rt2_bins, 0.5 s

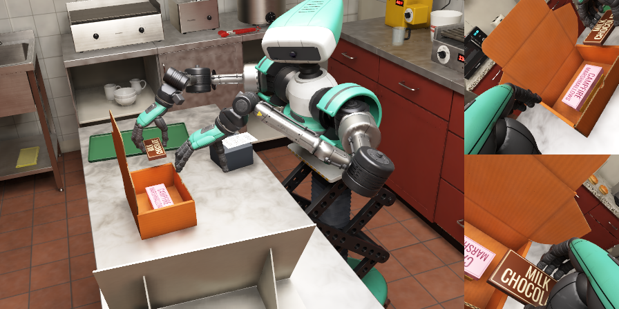R 573 -98 148, -2 0 -100, 99 -10 -2, 51, tips 15 13 124, 21 78 126, 4 79 126, -13 78 122, -28 74 109. L 514 200 202, 9 -5 -99, -86 51 -10, 96, tips 15 12 123, 21 -104 125, 4 -106 126, -13 -107 122, -28 -103 103. Base. Camera 875 1300 842, -33 -82 -47, -91 40 -6

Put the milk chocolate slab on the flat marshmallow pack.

0 150 219 121 128 127 137 161 128 128 128 128 128 128 128 128 128 128 128 128 128 128 128 128 128 128 128 128 128 0 128 128 128 128 128 128 128 128 128 128 128 128 128 128 128 128 128 128
